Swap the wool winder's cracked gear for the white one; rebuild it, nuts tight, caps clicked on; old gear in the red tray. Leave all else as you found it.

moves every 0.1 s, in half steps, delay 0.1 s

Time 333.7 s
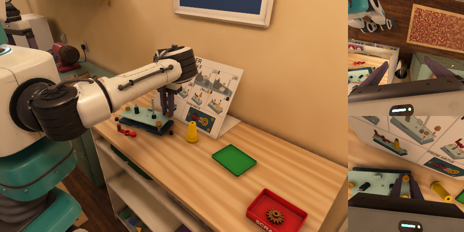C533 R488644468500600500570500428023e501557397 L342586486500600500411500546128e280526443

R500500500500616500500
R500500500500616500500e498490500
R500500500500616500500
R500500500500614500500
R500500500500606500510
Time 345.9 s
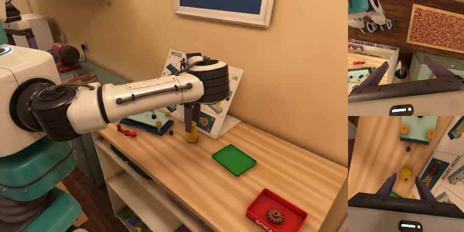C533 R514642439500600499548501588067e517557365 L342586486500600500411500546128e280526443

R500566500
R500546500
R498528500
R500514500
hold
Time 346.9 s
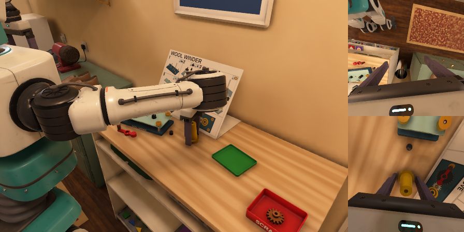C533 R513655439500600500548500588067e516563368 L342586486500600500411500546128e280526443

R500500500500500500460
R500500500500500500490
R500500500500500500490
R500500500500500500490
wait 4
R498486500
R495472503
R482450511
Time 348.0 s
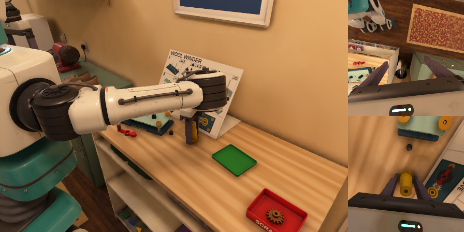C533 R513654439500600500548500588053e517562367 L342586486500600500411500546128e280526443

R466432521e496470513
R452424531e489460529
R441424537e487466532
R439426539e484472536
R436428542e479466543
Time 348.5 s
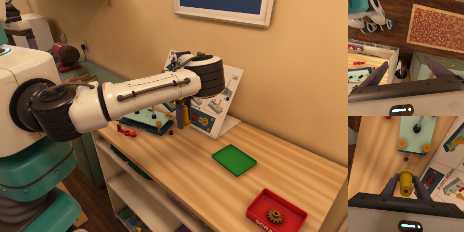C533 R502635446500600500548500588053e514554374 L342586486500600500411500546128e280525443

R432434542
R430436543
R427440547
R427448547
R432466544
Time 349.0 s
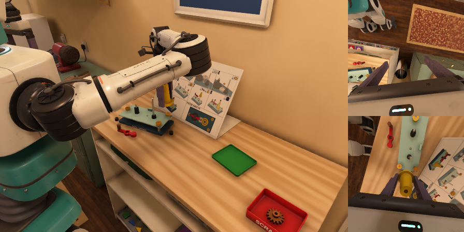C533 R483617458500600500548500588053e505546389 L342586486500600500411500546128e280525443

R441486537
R464508524
R486520510
R498516502
hold
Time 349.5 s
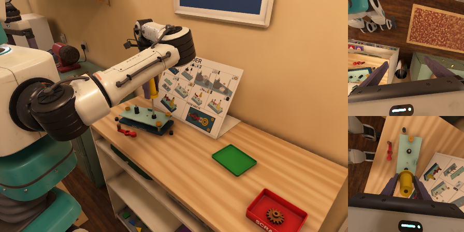C533 R472617465500600500548500588053e500546395 L342586486500600500411500546128e280525443

R500500500
hold
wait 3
R500508500
R500518500
R500526500
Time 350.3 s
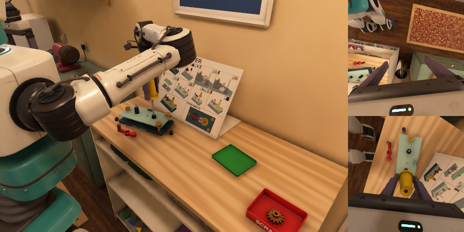C533 R472618465500600500548500588053e500547395 L342586486500600500411500546128e280525443

R500530500
R500540500
R500548500e502516500
R500560500e499520506
R500562500
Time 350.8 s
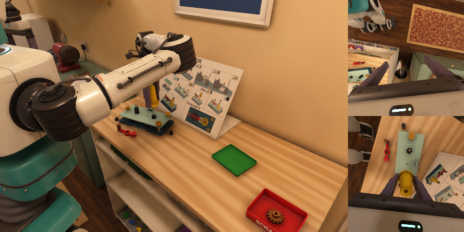C533 R472629465500600500548500588053e500552397 L342586486500600500411500546128e280526443

R500552500
R500534500
R500516500
R500504500
hold
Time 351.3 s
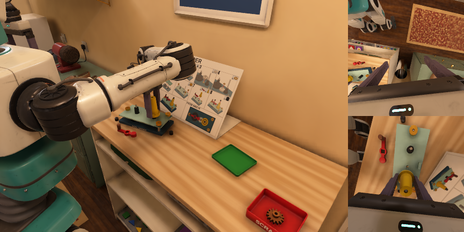C533 R472640465500600500548500588053e500556397 L342586486500600500411500546128e280525443

hold
R500502500
R500506500
R500510500
R500512500
R500512500
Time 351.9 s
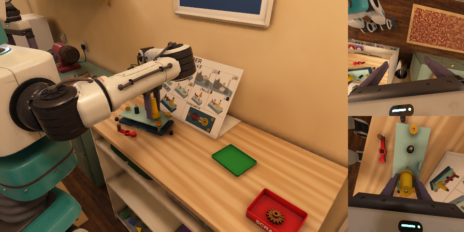C533 R472642465500600500548500588053e500557397 L342586486500600500411500546128e280526443

R500510500
R500506500
R500502500500500500514
hold
hold
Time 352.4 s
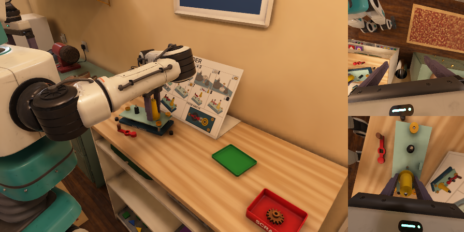C533 R472643465500600500548500588053e500558398 L342586486500600500411500546128e280526443

hold
hold
hold
R500486500
R500466500
R500438500
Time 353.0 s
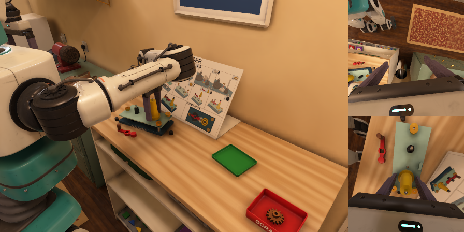C533 R472641465500600500548500588067e500557397 L342586486500600500411500546128e280526443

R500414500
R498400500
R492406497
R472438485
R447476475500500500475
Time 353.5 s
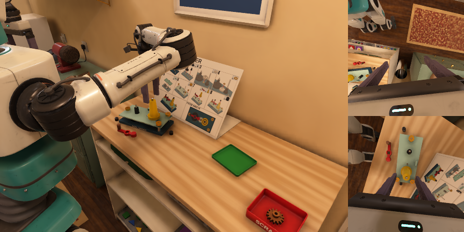C533 R469617464500600500548500588067e500546395 L342586486500600500411500546128e280525443

R429516466e495494503
R421548463e492504511
R423570463
R429580466
R442582472
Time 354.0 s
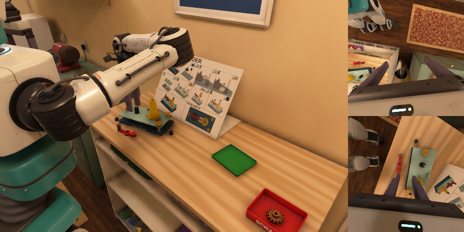C533 R451628455500600501548499588042e499547397 L342586486500600500411500546128e280525443

R455580478
R474564488
R489542494
R498520500
hold
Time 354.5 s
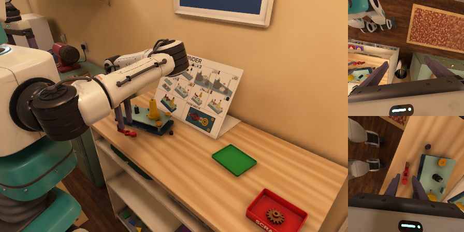C533 R443644451500600500548500588042e496555402 L342586486500600500411500546128e280525443

hold
hold
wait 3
R500512500
R500524498
R500538498
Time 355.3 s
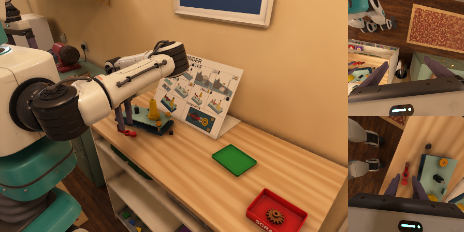C533 R443647451500600500548500588042e496557402 L342586486500600500411500546128e280525443

R500546500500498500500
R498538500
R498524500
R500510500
R500504500
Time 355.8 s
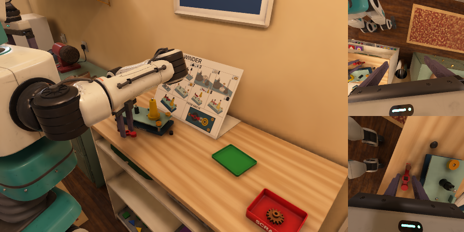C533 R443655451500600500547500588042e495562403 L342586486500600500411500546128e280525443

hold
R500500500500500500460
R500500500500500500460
R500500500500500500460
hold
R500500500500500500473
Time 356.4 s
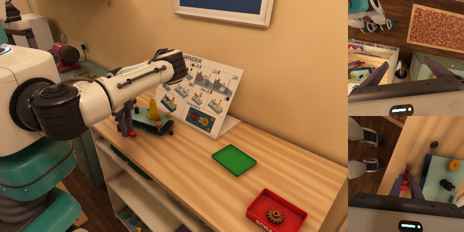C533 R443656451500600500547500588026e495562403 L342586486500600500411500546128e280525443

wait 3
R500488500e498488502
R500474502e498478502
R503450507
R506432515
R511424532
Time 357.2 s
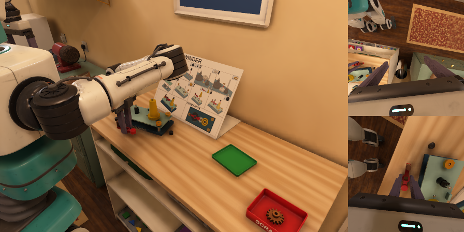C533 R443648452500600501547499588026e495556403 L342586486500600500411500546128e280525444

R516424549
R522432564
R525446573
R524466575
R523486569
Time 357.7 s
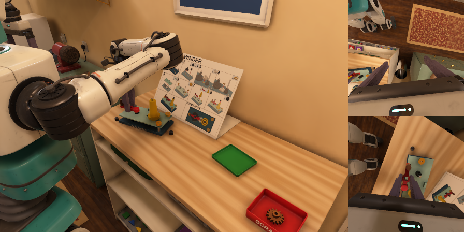C533 R449630468500600500547500588026e489551407 L342586486500600500411500546128e280525444

R517506545
R509516522
R503514507
hold
hold
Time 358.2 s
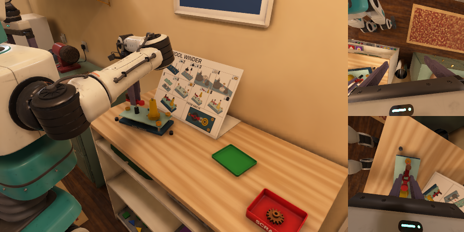C533 R452631476500600500547500588026e486553410 L342586486500600500411500546128e280525444

hold
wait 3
R500502500
R500504500500498500500
R500508500
R500510500
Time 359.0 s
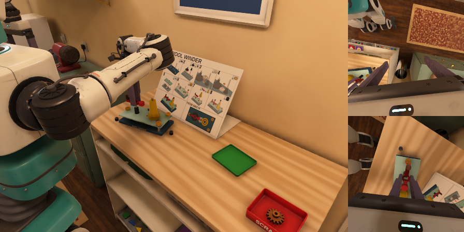C533 R451632476500600500546500589026e486554410 L342586486500600500411500546128e280525444

R500510500
R500510500
R500510500
R500512500
R500512500
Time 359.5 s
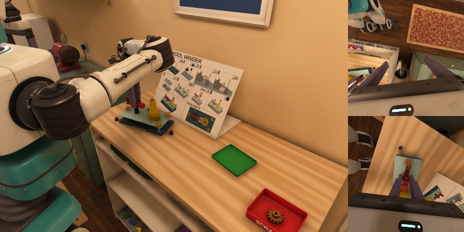C533 R452635476500600500546500589026e486555410 L342586486500600500411500546128e280525444

R500512500
R500510500
R500510500
R500512500
R500510500
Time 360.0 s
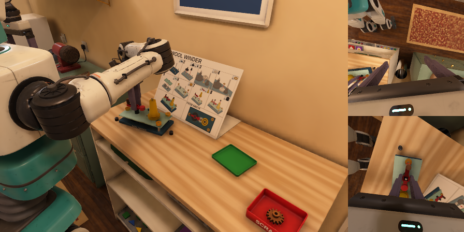C533 R452638476500600500546500589026e486557411 L342586486500600500411500546128e280525444

R500506500
R500502500500500500516
hold
hold
hold
hold
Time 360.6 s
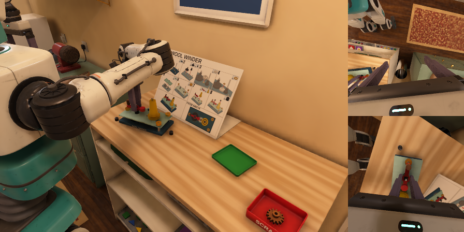C533 R452639476500600500546500589026e486557411 L342586486500600500411500546128e280525444

hold
hold
hold
R500488500 Le502508498
R500474500
R496456501
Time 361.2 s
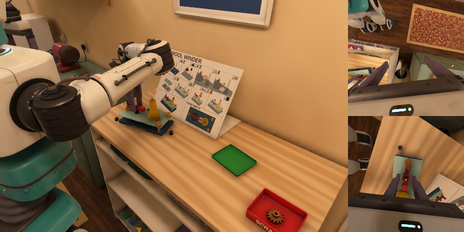C533 R452637476500600500546500589042e486557410 L342586486500600500411500546128e280526443

R488444502
R461446504
R430458507498502500490
R413486510
R411520510
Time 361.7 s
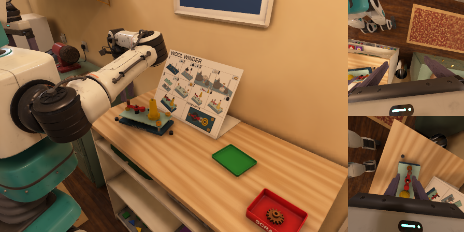C533 R441625478500600500547500588042e481551413 L342586486500600500411500546128e280526443

R428554506
R448578506502502500500
R469586505
R483580503
R494560501
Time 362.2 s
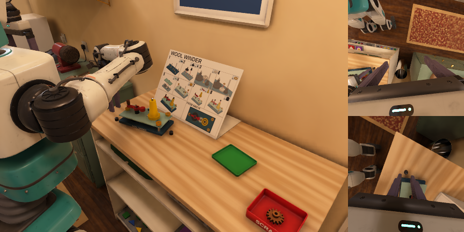C533 R425645479500600500548500588032e468562420 L342586486500600500411500546128e280526443

R498538500
R500516500
R500504500
hold
hold
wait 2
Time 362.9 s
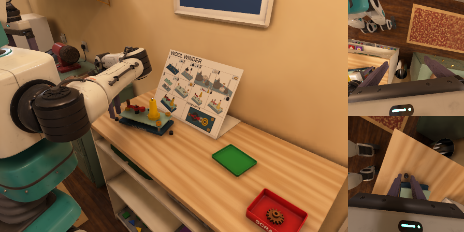C533 R425650479500600500548500588032e468565420 L342586486500600500411500546128e280526443

hold
R500514502
R500526502
R500528500
R502522500
R500514500
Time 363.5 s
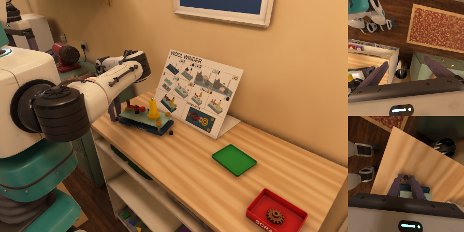C533 R425654480500600500548500588032e467567420 L342586486500600500411500546128e280526443

hold
hold
R500500500500500500468
hold
hold
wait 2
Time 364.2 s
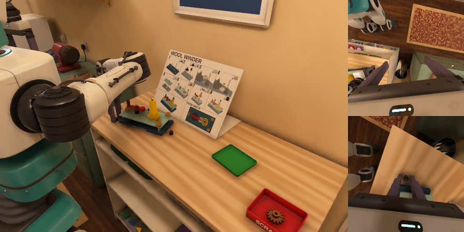C533 R425656480500600500548500588021e467568420 L342586486500600500411500546128e280526443

hold
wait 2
R500488500
R500474500
R502452500
R506434499
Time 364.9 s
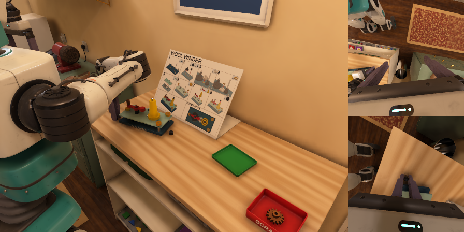C533 R425653480500600500548500588017e467567420 L342586486500600500411500546128e280526443

R514418498
R525412496
R539416494
R554426493
R572448492
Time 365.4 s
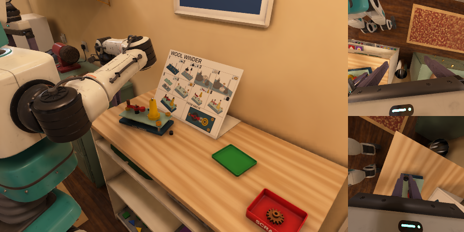C533 R431631479500600501548499588017e473555417 L342586486500600500411500546128e280526443

R581474491
R576508492e540498476
R562532494
R535536496
R512528498
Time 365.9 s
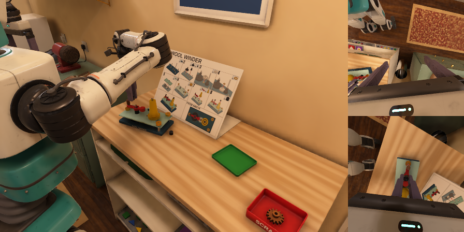C533 R451629477500600500548500588017e485553410 L342586486500600500411500546128e280526443

R502514498
hold
hold
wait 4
R500502500
R500504500
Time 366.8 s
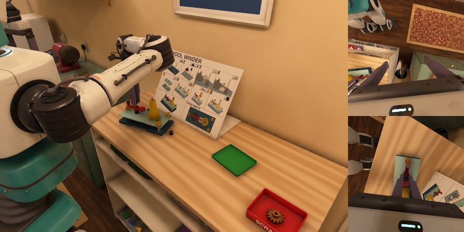C533 R452631476500600500548500588017e486554410 L342586486500600500411500546128e280526443

R500508500
R500510500
R500512500
R500512500
R500512500
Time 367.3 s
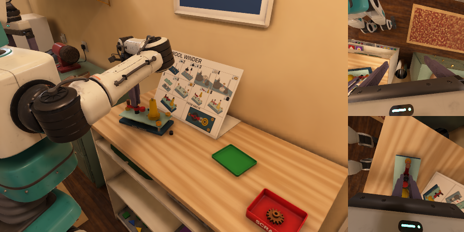C533 R451633476500600500548500588017e486555410 L342586486500600500411500546128e280526443

R500510500
R500510500
R500514500
hold
hold
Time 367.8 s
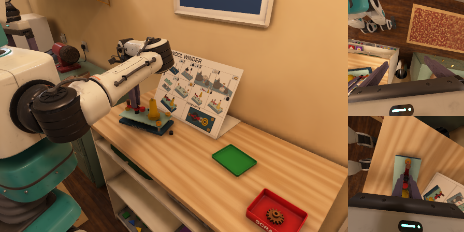C533 R451635476500600500548499588017e486556410 L342586486500600500411500546128e280526443

R502508500
R502504500
R502500500
R502498500
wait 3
R500498500500500500515
hold
hold
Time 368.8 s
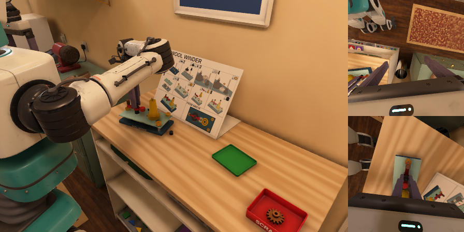C533 R451635476500600500548500588017e486556410 L342586486500600500411500546128e280526443

hold
hold
R500500500
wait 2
R500488500
R502472498
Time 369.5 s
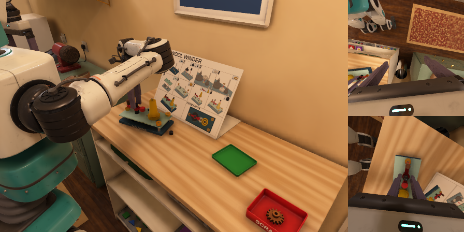C533 R452634476500600500548500588032e486556410 L342586486500600500411500546128e280526443

R509448493
R523434484
R546434469
R564444456
R575462448
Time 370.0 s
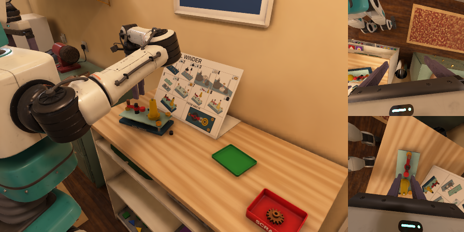C533 R461618470500600501548499588032e494548402 L342586486500600500411500546128e280526443

R582480445
R582504445
R580524446e547508439
R573548451e539518446
R564566458e532526455
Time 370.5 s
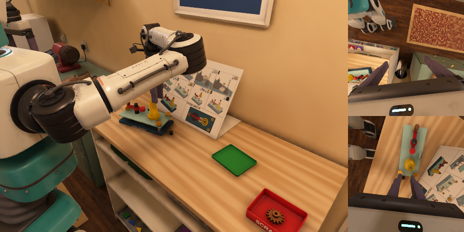C533 R481619457500600501548499588032e506548388 L342586486500600500411500546128e280526443

R548584467
R534592477
R521590485
R511582492
R505562497
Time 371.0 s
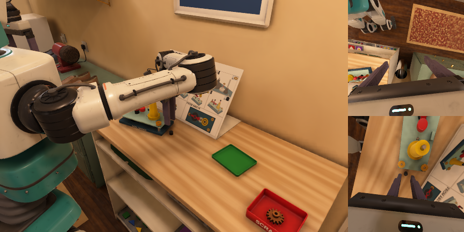C533 R491645449500600500548500588032e512559380 L342586486500600500411500546128e280526443

R502538500
R500516500
hold
hold
hold
hold
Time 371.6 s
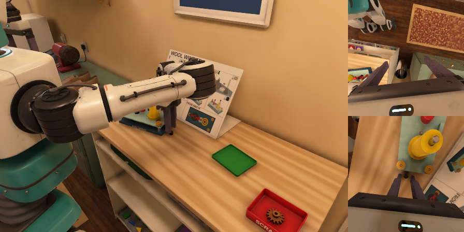C533 R491650449500600500548500588032e512562380 L342586486500600500411500546128e280526443

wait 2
R500514500
R500526500
R500528500
R500524500
R500514500
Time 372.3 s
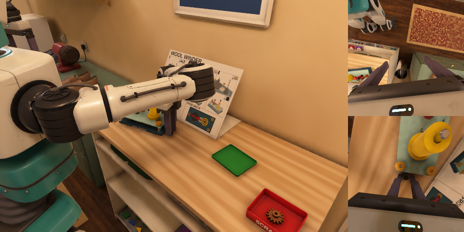C533 R491654449500600500548500588032e511564381 L342586486500600500411500546128e280526443

hold
hold
R500500500500500500468
hold
hold
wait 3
